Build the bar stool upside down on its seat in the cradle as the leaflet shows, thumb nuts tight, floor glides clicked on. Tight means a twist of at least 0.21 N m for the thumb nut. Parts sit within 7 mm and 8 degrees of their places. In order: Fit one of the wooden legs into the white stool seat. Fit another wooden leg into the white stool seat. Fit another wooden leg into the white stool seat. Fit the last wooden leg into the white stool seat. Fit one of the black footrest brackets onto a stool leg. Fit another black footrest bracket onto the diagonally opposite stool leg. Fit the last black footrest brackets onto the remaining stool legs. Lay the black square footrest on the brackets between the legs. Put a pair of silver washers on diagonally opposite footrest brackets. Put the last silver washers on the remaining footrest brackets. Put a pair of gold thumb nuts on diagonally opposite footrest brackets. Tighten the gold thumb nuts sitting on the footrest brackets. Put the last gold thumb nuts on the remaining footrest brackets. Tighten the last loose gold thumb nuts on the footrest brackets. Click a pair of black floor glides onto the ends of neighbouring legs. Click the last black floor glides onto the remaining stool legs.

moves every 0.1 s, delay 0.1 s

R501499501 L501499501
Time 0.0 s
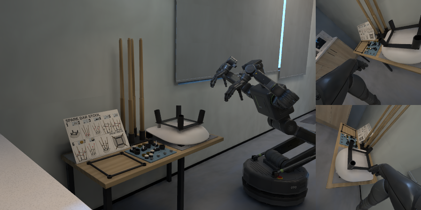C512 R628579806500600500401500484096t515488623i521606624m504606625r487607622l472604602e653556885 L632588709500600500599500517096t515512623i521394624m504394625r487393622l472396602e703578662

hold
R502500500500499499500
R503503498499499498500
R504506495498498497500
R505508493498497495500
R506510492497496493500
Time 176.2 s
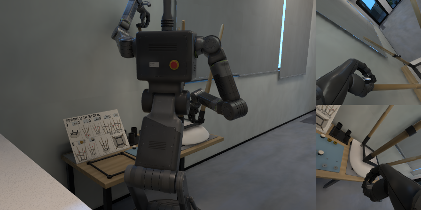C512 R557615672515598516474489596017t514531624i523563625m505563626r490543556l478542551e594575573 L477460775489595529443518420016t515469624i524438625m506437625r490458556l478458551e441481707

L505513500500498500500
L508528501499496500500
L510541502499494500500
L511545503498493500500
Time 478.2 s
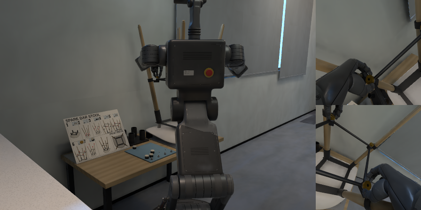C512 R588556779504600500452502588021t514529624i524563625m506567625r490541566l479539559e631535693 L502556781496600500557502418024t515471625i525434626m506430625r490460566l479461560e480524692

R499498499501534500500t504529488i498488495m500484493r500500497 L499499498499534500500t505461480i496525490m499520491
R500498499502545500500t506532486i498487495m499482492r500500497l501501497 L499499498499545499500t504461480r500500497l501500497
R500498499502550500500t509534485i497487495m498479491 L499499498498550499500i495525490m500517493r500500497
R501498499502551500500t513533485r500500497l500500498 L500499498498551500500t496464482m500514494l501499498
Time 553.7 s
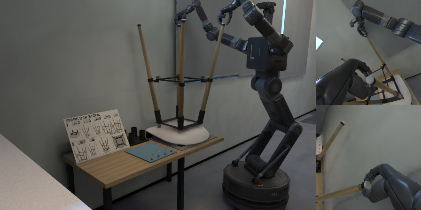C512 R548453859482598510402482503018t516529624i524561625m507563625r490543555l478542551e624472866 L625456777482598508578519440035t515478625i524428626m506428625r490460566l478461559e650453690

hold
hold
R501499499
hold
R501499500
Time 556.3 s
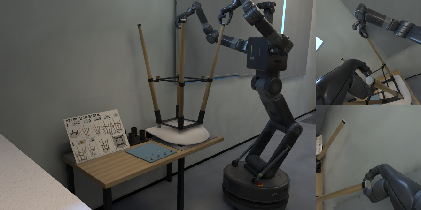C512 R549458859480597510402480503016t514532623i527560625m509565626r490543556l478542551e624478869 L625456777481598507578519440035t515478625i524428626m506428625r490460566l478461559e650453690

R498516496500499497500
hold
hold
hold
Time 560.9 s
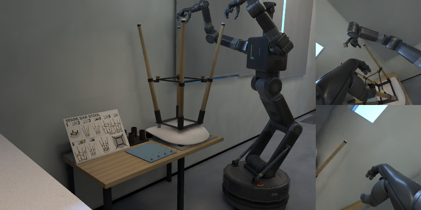C512 R553447840458590510409458500050t514515624i524579626m506579626r490540566l478539560e623478867 L641445790481598507578519440050t515485625i524420626m506421625r490460566l478461559e658441704

hold
hold
hold
hold
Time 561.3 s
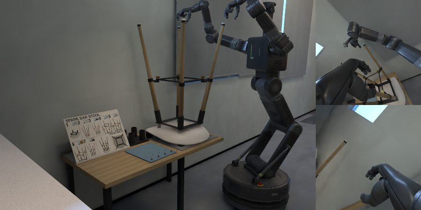C512 R552447840459591510409458500050t514515624i524579626m506579626r490540566l478539560e623478867 L641445791481598507578519440050t515485625i524420626m506421625r490460566l478461559e658441704

hold
hold
hold
hold
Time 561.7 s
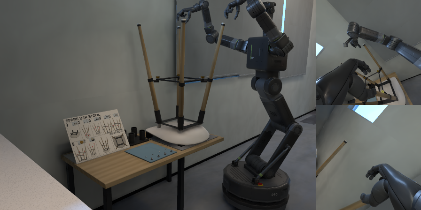C512 R552447840459591510409458500050t514515624i524579626m506579626r490540566l478539560e623478867 L641445790481598507578519440050t515485625i524420626m506421625r490460566l478461559e658441704

hold
hold
hold
hold
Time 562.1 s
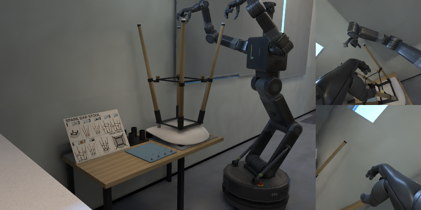C512 R552447840459591510409458500050t514515624i524579626m506579626r490540566l478539560e623478867 L641445790481598507578519440050t515485625i524420626m506421625r490460566l478461559e658441704

done
